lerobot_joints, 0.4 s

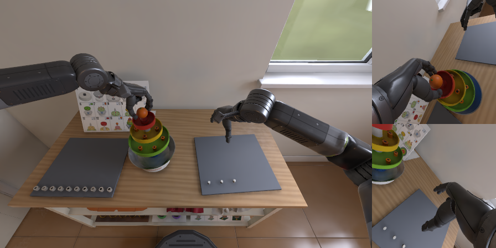R joints 62 45 -63 115 50 -76 43, 475 -139 1011, 0 0 -100, 94 34 0, 96, tips 15 -11 123, 23 105 124, 6 105 126, -10 40 66, -21 39 60. L joints 107 51 -106 105 87 -49 21, 500 168 1083, -1 0 -100, -81 59 1, 46, tips 15 -16 124, 23 -77 125, 6 -77 125, -10 -41 66, -21 -39 59. Torso joints 368. Base. Head 0 46. Camera 74 0 1461, 69 0 -72, 0 -100 0
{"right_j1.pos": 61.7, "right_j2.pos": 45.3, "right_j3.pos": -62.6, "right_j4.pos": 114.9, "right_j5.pos": 49.5, "right_j6.pos": -76.2, "right_j7.pos": 43.2, "right_grip.pos": 100, "right_thumb_x.pos": 14.9, "right_thumb_y.pos": -10.9, "right_thumb_z.pos": 123.0, "right_index_x.pos": 23.4, "right_index_y.pos": 104.7, "right_index_z.pos": 124.3, "right_middle_x.pos": 6.0, "right_middle_y.pos": 105.2, "right_middle_z.pos": 125.6, "right_ring_x.pos": -10.0, "right_ring_y.pos": 40.3, "right_ring_z.pos": 65.9, "right_little_x.pos": -21.1, "right_little_y.pos": 38.7, "right_little_z.pos": 59.8, "left_j1.pos": 106.7, "left_j2.pos": 51.2, "left_j3.pos": -106.2, "left_j4.pos": 105.0, "left_j5.pos": 87.3, "left_j6.pos": -49.1, "left_j7.pos": 20.6, "left_grip.pos": 48, "left_thumb_x.pos": 15.5, "left_thumb_y.pos": -16.3, "left_thumb_z.pos": 123.9, "left_index_x.pos": 23.3, "left_index_y.pos": -77.3, "left_index_z.pos": 124.8, "left_middle_x.pos": 6.5, "left_middle_y.pos": -77.4, "left_middle_z.pos": 125.2, "left_ring_x.pos": -9.7, "left_ring_y.pos": -40.5, "left_ring_z.pos": 65.9, "left_little_x.pos": -21.0, "left_little_y.pos": -39.1, "left_little_z.pos": 59.3, "t1.pos": 367.6, "forward.pos": 0.0, "left.pos": 0.0, "turn_left.pos": 0.0, "pan.pos": -0.1, "tilt.pos": 46.0}

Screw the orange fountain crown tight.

{"right_j1.pos": 61.8, "right_j2.pos": 45.3, "right_j3.pos": -62.6, "right_j4.pos": 114.9, "right_j5.pos": 49.6, "right_j6.pos": -76.1, "right_j7.pos": 43.2, "right_grip.pos": 100, "right_thumb_x.pos": 14.9, "right_thumb_y.pos": -11.0, "right_thumb_z.pos": 122.9, "right_index_x.pos": 23.2, "right_index_y.pos": 105.4, "right_index_z.pos": 124.4, "right_middle_x.pos": 5.9, "right_middle_y.pos": 105.3, "right_middle_z.pos": 125.6, "right_ring_x.pos": -10.1, "right_ring_y.pos": 40.3, "right_ring_z.pos": 64.9, "right_little_x.pos": -20.8, "right_little_y.pos": 38.6, "right_little_z.pos": 59.9, "left_j1.pos": 102.6, "left_j2.pos": 44.6, "left_j3.pos": -99.8, "left_j4.pos": 111.3, "left_j5.pos": 62.2, "left_j6.pos": -75.3, "left_j7.pos": 77.1, "left_grip.pos": 48, "left_thumb_x.pos": 15.3, "left_thumb_y.pos": -16.2, "left_thumb_z.pos": 123.9, "left_index_x.pos": 23.8, "left_index_y.pos": -77.1, "left_index_z.pos": 124.8, "left_middle_x.pos": 6.5, "left_middle_y.pos": -76.8, "left_middle_z.pos": 125.1, "left_ring_x.pos": -9.8, "left_ring_y.pos": -40.5, "left_ring_z.pos": 65.9, "left_little_x.pos": -21.2, "left_little_y.pos": -39.2, "left_little_z.pos": 59.1, "t1.pos": 367.4, "forward.pos": 0.0, "left.pos": -0.1, "turn_left.pos": 0.0, "pan.pos": 0.0, "tilt.pos": 46.0}
